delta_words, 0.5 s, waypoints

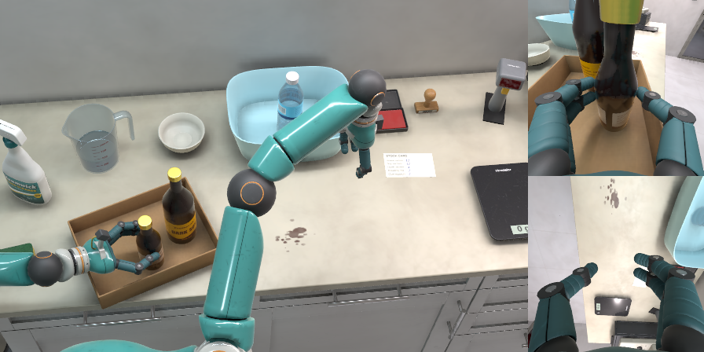R 223 1362 1008, 1 100 1, -25 -1 97, 51, tips 0 -35 145, 12 33 146, -12 33 146. L -234 1545 899, 84 30 44, 47 0 -89, 56, tips 0 37 145, 12 -37 147, -12 -36 146. Camera 1630, 2 82 58, 100 -2 0

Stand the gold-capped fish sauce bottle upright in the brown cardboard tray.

R right 0 open 1t500499500i500500500m500500500 L right 0 open 20t500510500i500491500m500490500
